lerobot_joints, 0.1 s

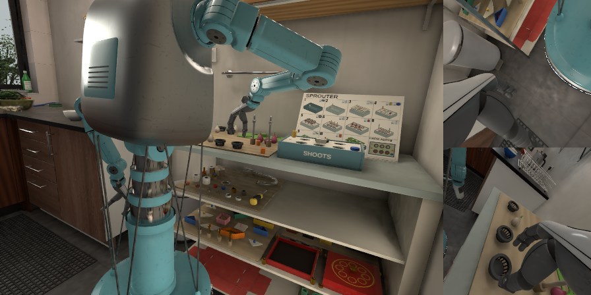R joints 71 47 -89 117 70 -45 -7, 394 -85 841, 0 0 -100, 23 97 0, 61, tips 15 9 124, 24 85 125, 7 85 125. L joints -17 28 -37 59 -10 -26 49, 28 340 444, -54 17 -83, -84 -1 54, 96, tips 15 12 123, 21 -106 124, 4 -106 125. Torso joints 292. Base. Camera -438 -659 1007, 76 61 -23, 63 -78 4
{"right_j1.pos": 71.3, "right_j2.pos": 46.9, "right_j3.pos": -89.1, "right_j4.pos": 116.6, "right_j5.pos": 69.7, "right_j6.pos": -45.1, "right_j7.pos": -7.3, "right_grip.pos": 64, "right_thumb_x.pos": 14.9, "right_thumb_y.pos": 8.7, "right_thumb_z.pos": 124.4, "right_index_x.pos": 24.3, "right_index_y.pos": 84.9, "right_index_z.pos": 125.0, "right_middle_x.pos": 6.6, "right_middle_y.pos": 84.9, "right_middle_z.pos": 125.0, "left_j1.pos": -17.0, "left_j2.pos": 27.6, "left_j3.pos": -37.5, "left_j4.pos": 59.0, "left_j5.pos": -10.1, "left_j6.pos": -25.7, "left_j7.pos": 49.3, "left_grip.pos": 100, "left_thumb_x.pos": 15.2, "left_thumb_y.pos": 12.0, "left_thumb_z.pos": 123.1, "left_index_x.pos": 21.2, "left_index_y.pos": -105.7, "left_index_z.pos": 124.2, "left_middle_x.pos": 4.1, "left_middle_y.pos": -106.2, "left_middle_z.pos": 125.3, "t1.pos": 291.7, "forward.pos": 0.0, "left.pos": 0.0, "turn_left.pos": 0.0}

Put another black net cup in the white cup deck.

{"right_j1.pos": 68.3, "right_j2.pos": 45.7, "right_j3.pos": -90.2, "right_j4.pos": 113.1, "right_j5.pos": 67.9, "right_j6.pos": -42.2, "right_j7.pos": -9.5, "right_grip.pos": 59, "right_thumb_x.pos": 14.9, "right_thumb_y.pos": 11.7, "right_thumb_z.pos": 124.4, "right_index_x.pos": 23.3, "right_index_y.pos": 81.9, "right_index_z.pos": 125.0, "right_middle_x.pos": 6.6, "right_middle_y.pos": 81.9, "right_middle_z.pos": 125.0, "left_j1.pos": -17.0, "left_j2.pos": 27.6, "left_j3.pos": -37.5, "left_j4.pos": 59.1, "left_j5.pos": -10.1, "left_j6.pos": -25.7, "left_j7.pos": 49.3, "left_grip.pos": 100, "left_thumb_x.pos": 15.2, "left_thumb_y.pos": 12.0, "left_thumb_z.pos": 123.1, "left_index_x.pos": 21.2, "left_index_y.pos": -105.7, "left_index_z.pos": 124.2, "left_middle_x.pos": 4.1, "left_middle_y.pos": -106.2, "left_middle_z.pos": 125.3, "t1.pos": 291.6, "forward.pos": 0.2, "left.pos": -0.1, "turn_left.pos": 0.0}
